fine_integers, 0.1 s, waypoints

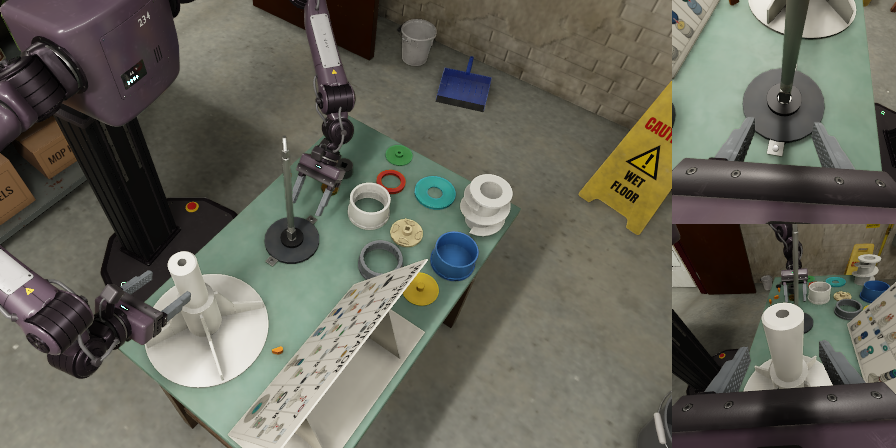R 443 -361 977, 0 91 -42, 100 0 0, 81. L 492 74 773, -3 -70 -71, -100 4 0, 67. Base. Camera 954 -664 1915, -26 52 -82, 88 48 2
44276,-36100,97679,-15203,-15227,-9688,8100,49171,7391,77335,17180,-17953,7105,6705,0,0,0

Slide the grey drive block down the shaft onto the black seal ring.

44305,-36121,97641,-15213,-15233,-9677,8100,49184,12872,77971,17801,-17492,7342,6696,-34,-11,1
